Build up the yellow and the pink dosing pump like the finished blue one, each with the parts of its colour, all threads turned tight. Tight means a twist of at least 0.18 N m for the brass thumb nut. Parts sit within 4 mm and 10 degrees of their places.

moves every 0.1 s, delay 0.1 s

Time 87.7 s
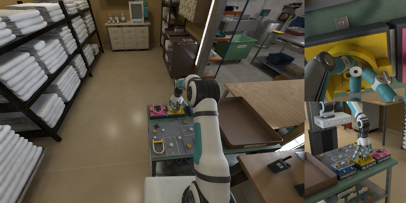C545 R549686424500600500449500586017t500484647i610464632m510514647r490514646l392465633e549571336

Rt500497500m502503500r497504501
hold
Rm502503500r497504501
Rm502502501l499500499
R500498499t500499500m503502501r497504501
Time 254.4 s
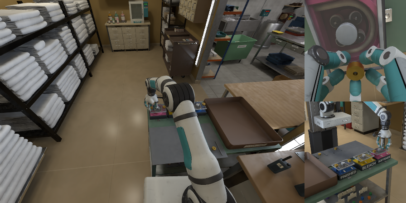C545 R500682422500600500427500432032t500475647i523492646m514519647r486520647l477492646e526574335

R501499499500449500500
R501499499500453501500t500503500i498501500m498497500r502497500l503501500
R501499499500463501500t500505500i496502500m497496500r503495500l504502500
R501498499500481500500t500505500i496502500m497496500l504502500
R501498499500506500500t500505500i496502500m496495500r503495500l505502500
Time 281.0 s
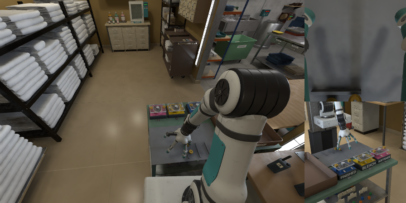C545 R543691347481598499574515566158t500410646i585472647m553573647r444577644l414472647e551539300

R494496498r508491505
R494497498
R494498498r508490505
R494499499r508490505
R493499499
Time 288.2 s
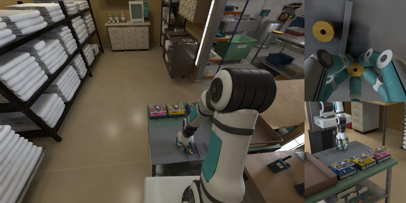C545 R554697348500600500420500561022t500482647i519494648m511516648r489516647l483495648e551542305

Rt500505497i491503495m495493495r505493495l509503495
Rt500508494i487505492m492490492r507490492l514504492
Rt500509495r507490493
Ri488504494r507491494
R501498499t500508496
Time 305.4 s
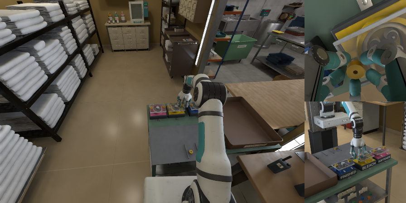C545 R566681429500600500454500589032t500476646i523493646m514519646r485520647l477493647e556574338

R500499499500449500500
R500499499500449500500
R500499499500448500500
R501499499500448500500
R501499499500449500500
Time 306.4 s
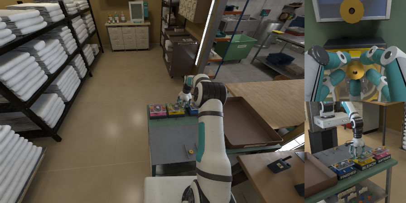C545 R566681429500600500437500422032t500476646i523493646m514519646r485520647l477493647e556574338

R500499499500465500500t500504500i496501501m497497500r503496500l505501500
R501499499500486500500t500504500m497496500r503496500l505501500
R501499499500510500500t500504500i496501500m497496500r503496500l505501500
R500499499500530500500t500505500i495502500m497496500r503496500l505502500
R500499499500544500500t500499500i495502500m497496500r500500499l500500499
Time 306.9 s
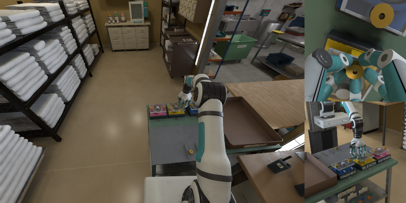C545 R566681429500600500443500418022t500481647i519494647m511515647r489516648l482495648e556574338

R501499499500550500500t500502499i498501499m499498499r502497498l503500498
R501500499500552500500t500505497i494502496m496495496r504493496l508502496
R501500499501552500500t500508496i490504494m493491494r507489494l513503494
R501499499500551500500t500509496i488505493m492490493r508487493l515504493
R501499499500551500500r508488493l514503493
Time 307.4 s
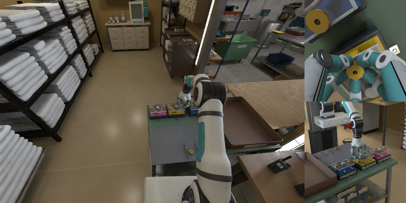C545 R566681429500600500400500501020t500482646i517494646m511514646r490515647l483495647e556574338

R501499499500552500500
R501499499500552500500
R501499499500552500500
R501499499500552500500
R501499499500551500500
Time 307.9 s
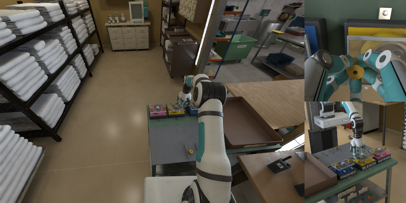C545 R566681429500600500447500585019t500482646i517494646m511514646r490515647l483496647e556574338

R501499499500551500500
R501499499501552500500
R501499499501552500500
R501499499500551501500i490506494m491491493r508489493l514502493
R501499499500551501500
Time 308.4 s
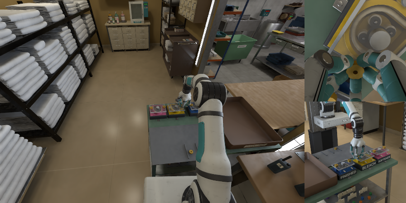C545 R566681429500600500541500591019t500482646i517493647m511514646r490515647l483496647e556574338

R501499499500552500500
R501499499500552500500
R501499499501552500500
R501499499501552500500
R501499499500551500500
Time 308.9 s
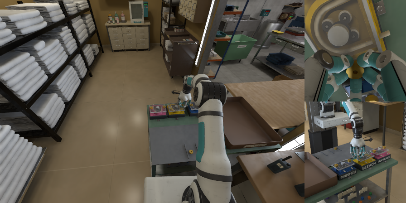C545 R566681429500600500599500515019t500482646i518494647m511514646r490515647l483495647e556574338

R501499499500551500500
R501499499500552500500
R501499499500552500500m491492494l514502493
R501499499501552500500
R501499499501551500500
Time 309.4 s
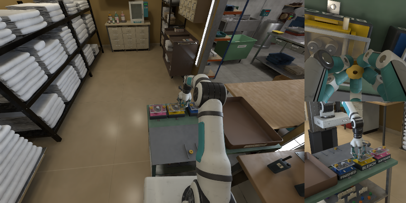C545 R566681429500600500566500425019t500482646i518494646m511514646r490515647l483495647e556574338

R501499499500547500500t500505498i494504497m495495497r505493496l509501496
R501499499500539500500t500501499i499501499m499499499r501499499l502500499
R501499499500527500500t500499500i501500500m501500500r500501500l499500500
R501499499500512500500m500501500
R501499499500503500500t500499500i501500500m500501500r499500500l500499500
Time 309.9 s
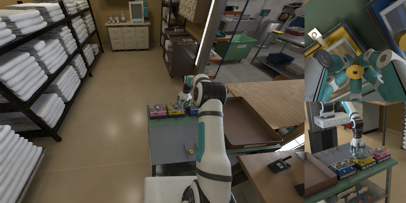C545 R566681429500600500511500401023t500481647i519493647m512515647r489517647l481495647e556574338

Rt500499500r499500500l500499500
Rt500496499i504499499m502503499r498503499l497498499
Rt500496500i504499500m502504500r497503499l495497499
hold
R500500499l498499500
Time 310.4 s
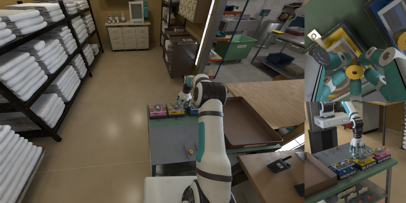C545 R566681429500600500511500401030t500477647i522492646m513518646r486519646l477493646e556574338

Rm501501500
hold
hold
R500499499500488500500
R500499499500475500500
R501499499500463500500
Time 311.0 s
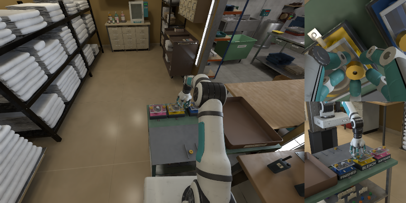C545 R566682429500600500524500403032t500476647i523492647m514519646r486520646l476493647e556574338

R501499499500453500500
R501499499500449500500
R500499499500448500500
R500499499500449500500
R500499499500449500500
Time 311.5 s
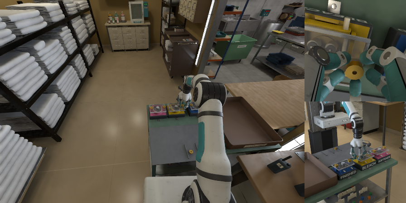C545 R566682429500600500591500460032t500476647i523492647m514519646r486520646l476493647e556574338

R501498499500448500500
R501498499500448500500
R501499499500449500500
R500499499500449500500
R500499499500448500500
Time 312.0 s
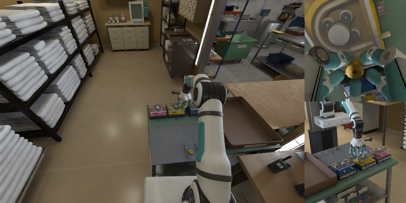C545 R566681430500600500584499554032t500476647i523492647m514519646r486520646l476493647e556574338

R500499499500448500500
R501499499500449500500
R501499499500449500500
R501499499500448500500
R500499499500448500500
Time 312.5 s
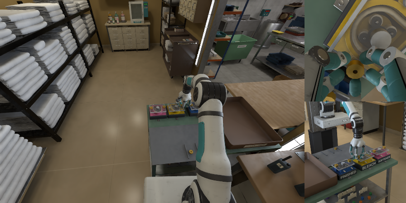C545 R566681429500600500500500600032t500476647i523492647m514519646r486520646l476493647e556574338

R500499499500449500500
R500499499500449500500
R501499499500449500500
R501499499500448500500
R500499499500448499500
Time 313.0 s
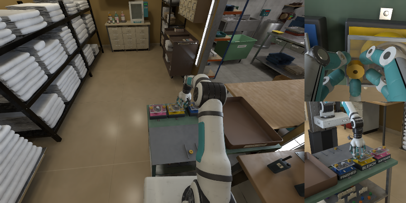C545 R566681430500600500417500555032t500476647i523492647m514519646r486520646l476493647e556574338

R500499499500449499500
R500499499500449500500
R501499499500448500500
R501499499500448500500
R500499499500449500500
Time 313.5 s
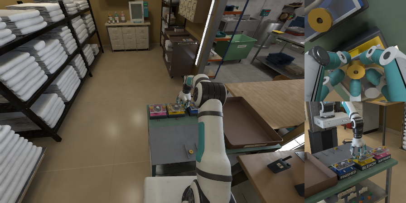C545 R566681430500600500408500460032t500476647i523492647m514519646r486520646l476493647e556574338

R500499499500449500500t500501500i499500500
R501499498500456500500t500505500i496502500m497497500r502497500l504501500
R501499498500466500500t500505500i495502500m497496500r502496500l505501500
R500499499500488500500t500505500i495502500m497496500r502496500l505501500
R500499499500513500500t500505500i495502500m497496500r503496500l505501500
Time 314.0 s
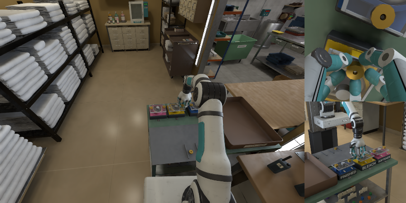C545 R566681429500600500463500407025t500480647i519494647m512517647r487517646l480493647e556574338

R500499499500532500500t500500499i495502500m498498500r503496500l505502500
R501499499501544500500i499500500m500500499r500500499l505502500
R500500499501550500500t500505498i495502497m496496497r503496497l504501497
R500500499500552500500t500509497i490504494m493492495r505492495l509502494
R500500499500552501500t500511496i486506492m491488493r508489494l512503492
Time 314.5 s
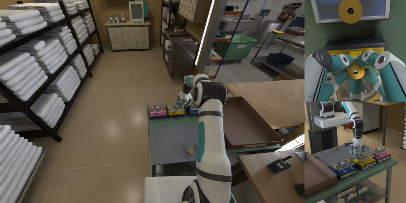C545 R566681430500600500411501455021t500482646i517493647m512515647r489516646l483495647e556574338

R500499499500552501500
R500499499500552500500
R500499500500551500500i488506493r507490494
R500499500500551500500t500509495l511502494
R500499500501552500500
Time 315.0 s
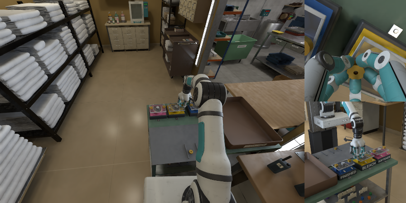C545 R566682429500600500414500550019t500483647i516493647m511514647r489515646l483496646e556574338

R500499500501552500500
R500499500500551500500
R500499500500551500500
R501499500501552500500
R501499500501552500500
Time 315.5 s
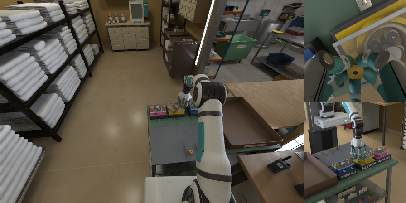C545 R566682429500600500485501599019t500483647i516493647m511514646r489515646l483495646e556574338

R501499500501552500500
R501499500501552500500
R501499500501551500500t500510495i489507493m491490493l511501495
R501499500500551501500
R501499500500552501500
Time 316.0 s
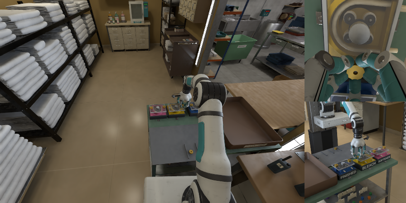C545 R566682429500600500581500559019t500483646i516493647m511515646r489515646l483495646e556574338

R502499500500552500500
R502499500501551499500
R502499499501551499500i489506494r509491494
R501499499500552500500
R501499499500552501500
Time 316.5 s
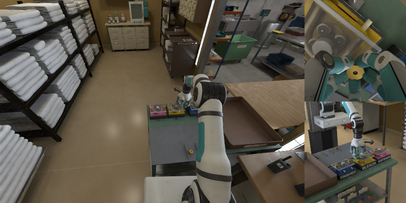C545 R566682430500600500593500464019t500483646i516493647m510515646r488515646l483495647e556574338

R502499499501552500500
R501499499500552500500
R501499499500547500500t500506497i494503497m496494497r505495497l506501497
R501499499500537500500t500501500i499500500m499499500r500499500l501500500
R501499499500524500500t500499500i501500500m500501500r499500500l499500500
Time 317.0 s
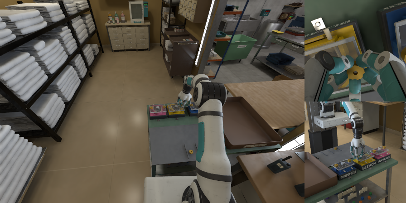C545 R566682430500600500527500404020t500483647i516493647m511515647r488515647l482495647e556574338

R501500499500511500500r499500500l499499500
Rt500499499i501500499m500501499r500500499
Rr500501499l499499499
Rt500495500i505499500m503504500r498504500l496498500
Rt500494500i505499500m503504500r497505500l495497500
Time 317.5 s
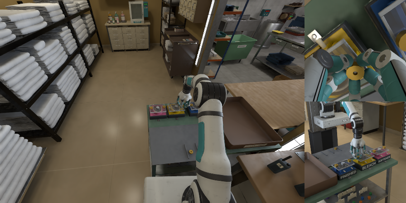C545 R566682430500600500511500401024t500481646i518492647m512517646r487517646l480494647e556575338

R500499499500496500500i504500500m502503500r498504500l497498500
R500499498500485500500t500498500m501501500r500501500
R500499498500472500500
R501499499500460500500r501499500
R501499499500452500500
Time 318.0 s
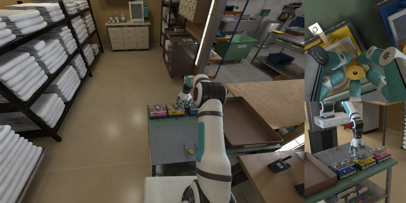C545 R566682429500600500541500409033t500476646i522492647m514520646r485520647l477492647e556574338

R501499499500449500500
R500499499500448500500
R500499499500448500500
R500499499500448500500
R501499499500449500500
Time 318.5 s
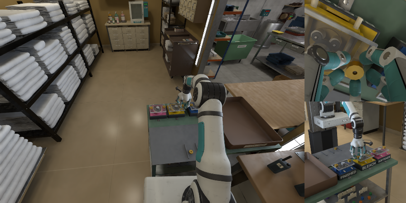C545 R566682429500600500599500484033t500475646i522492647m514520646r486520646l477492647e556574338

R501499499500449500500
R501499499500448500500
R500499499500448500500
R500499499500449500500
R500498499500449500500
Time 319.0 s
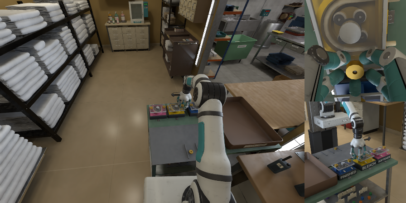C545 R566682429501600500567499574033t500475646i522492647m514520646r486520646l477492647e556574338

R501498499500449500500
R501499499500448500500
R501499499500448500500
R500499499500449500500
R500499499500449500500
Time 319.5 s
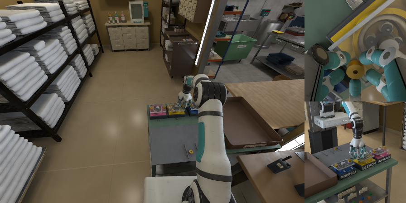C545 R566682429500600501475499597033t500475646i522492647m514520646r486520646l477492647e556574338

R500499499500448500500
R501499499500448500500
R501499499500449500500
R501499499500449499500
R500499499500448499500
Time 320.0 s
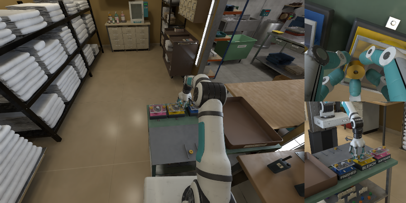C545 R566682430500600500405500532033t500475646i522492647m514520646r486520646l477492647e556574338

R500499498500448500500
R500499498500449500500
R501499499500449500500
R501499500500448500500
R500499499500450500500t500502500i499501500m499499500r501499500l501501500
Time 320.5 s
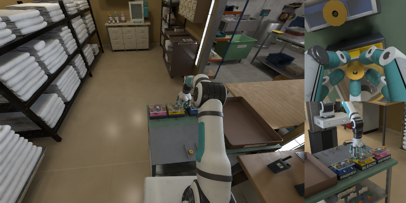C545 R566682429500600500422500438033t500475646i522492647m514520646r486520646l477492647e556574338

R500499498500459500500t500505500i495502500m497496500r503496500l505502500
R500499499500472500500
R501499499500496500500t500505500i495502500m497496500r503496500l505501500
R501499499500519500500t500505500i495502500m497496500r503496500l505501500
R501499499500536500500t500501500i495502500m497496500r500499500l505502500
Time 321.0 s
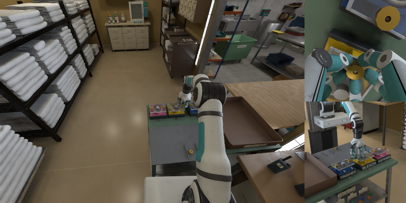C545 R566682429500600500456500410023t500481647i518494647m511516647r488517647l481494647e556574338

R500500499501547500500t500503498i495502497m497496497r503495497l505501497
R500500499501550500500t500509495i488504492m493490492r507488492l512504492
R500500499500550500500t500514492i481507487m488484487r512482487l519506487
R501499500500551500500t500514492i480508487m488484488r512481487l520506487
R501498500500551500500
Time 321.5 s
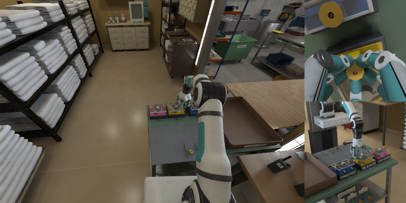C545 R566682429500600500402500478019t500483646i516494646m510514646r490516646l483495646e556574338

R501498499501551500500r510481488
R501498499501551500500i481509487
R501498500500551501500
R501498500500550501500
R501498500500550500500
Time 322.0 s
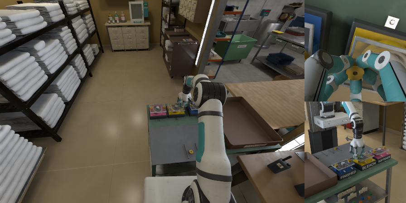C545 R566682429500600500428500569019t500483646i516494646m510514646r490516646l483495646e556574338

R501498500500551500500
R501498500501551500500
R501498499501551500500i481510488m488485489r510481488l520504489
R501498499500551500500
R501498500500550500500
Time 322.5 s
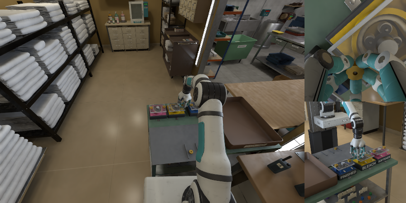C545 R566682429500600500517500599019t500483646i516494646m510514646r490516646l483495646e556574338

R501498499500550500500
R502498499501551500500
R502498499501551500500
R501498499500551500500i481510487r510481488l520505487
R501498499500551500500
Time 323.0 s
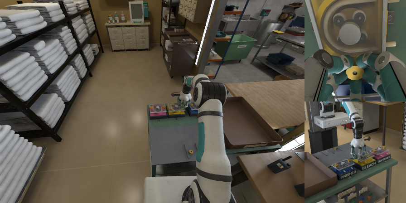C545 R566682429500600500591500542019t500483646i516494646m510514646r490515646l483495646e556574338

R501498499500551500500
R501498499501551500500
R501498499501550500500i482513487m486486489r509480488l520503488
R501498499500543500500
R501498499500535500500i482515487m484487489l521500488
